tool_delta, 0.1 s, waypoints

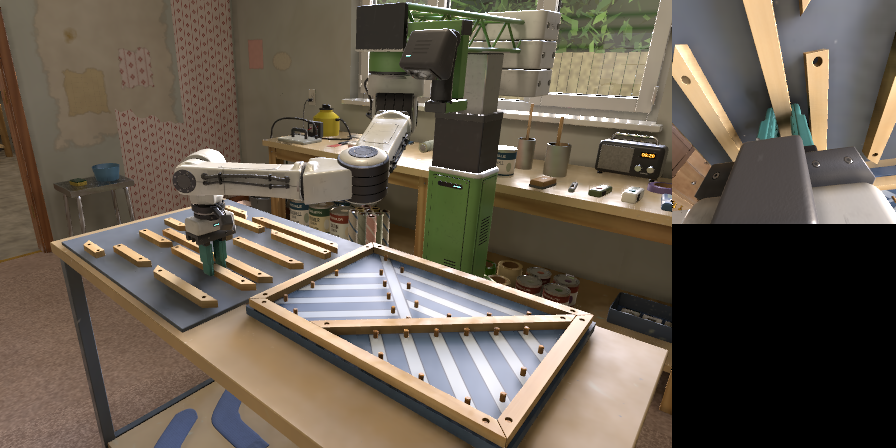R -270 444 921, 0 100 0, 67 0 74, 21. Base. Camera 468, 0 35 94, 100 0 0

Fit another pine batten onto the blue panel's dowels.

R495503472501500499479 B500501500
